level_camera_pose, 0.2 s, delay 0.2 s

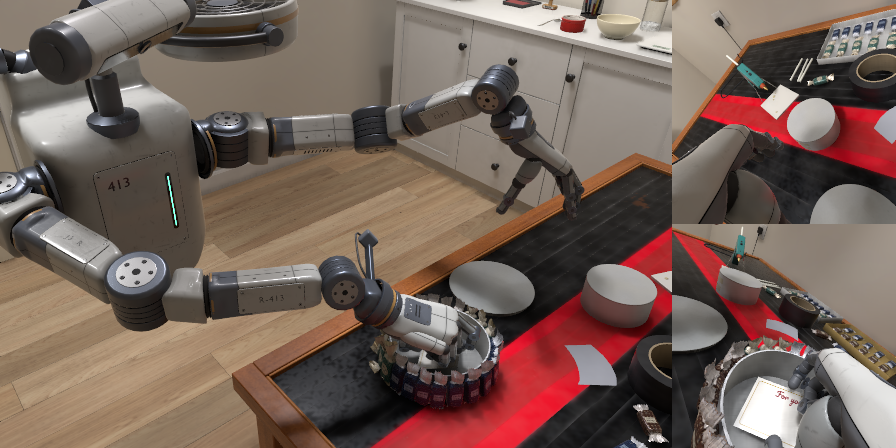R 162 651 653, 28 94 19, 95 -23 -22, 34, tips 16 13 111, 15 79 110, 6 44 69, -10 41 61, -21 40 55. L 339 516 844, -6 99 -8, -100 -6 2, 96, tips 15 12 123, 21 -106 124, 4 -106 125, -13 -107 122, -28 -104 102. Camera 1423, 0 54 84, 100 0 0
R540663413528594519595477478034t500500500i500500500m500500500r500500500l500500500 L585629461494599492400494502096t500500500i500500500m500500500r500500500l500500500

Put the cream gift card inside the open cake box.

R540662413528594519595477478036t500498503i500502503
